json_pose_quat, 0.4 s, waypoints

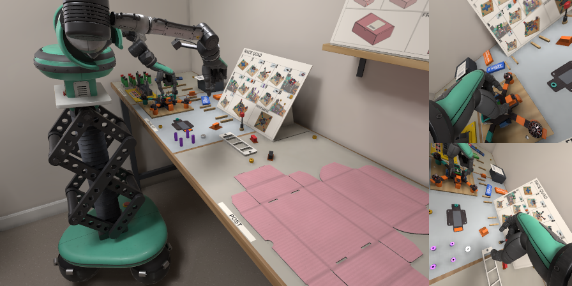R 381 -363 186, 1 0 -100, 65 76 1, 32, tips 15 14 124, 15 79 126, 6 43 74, -10 40 66, -22 39 60. L 331 -28 97, 1 -6 -100, -100 2 -1, 21, tips 15 -22 124, 15 -72 126, 7 -43 74, -10 -40 66, -21 -39 60. Base. Camera -69 -1243 494, 41 78 -47, 88 -47 -1
{"right": {"position": [0.381, -0.363, 0.186], "rotation": [0.006, 0.345, 0.938, 0.001], "gripper": 0.032, "thumb": [0.015, 0.014, 0.124], "index": [0.015, 0.079, 0.126], "middle": [0.006, 0.043, 0.074], "ring": [-0.010, 0.040, 0.066], "little": [-0.022, 0.039, 0.060]}, "left": {"position": [0.331, -0.028, 0.097], "rotation": [0.019, 0.701, -0.713, 0.023], "gripper": 0.021, "thumb": [0.015, -0.022, 0.124], "index": [0.015, -0.072, 0.126], "middle": [0.007, -0.043, 0.074], "ring": [-0.010, -0.040, 0.066], "little": [-0.021, -0.039, 0.060]}, "base": [0.000, 0.000, 0.000]}

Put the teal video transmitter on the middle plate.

{"right": {"little": [-0.021, 0.039, 0.059]}, "left": {"position": [0.393, 0.033, 0.126], "rotation": [0.014, 0.672, -0.740, 0.017], "thumb": [0.015, -0.021, 0.124], "middle": [0.006, -0.043, 0.073], "ring": [-0.010, -0.040, 0.065]}}
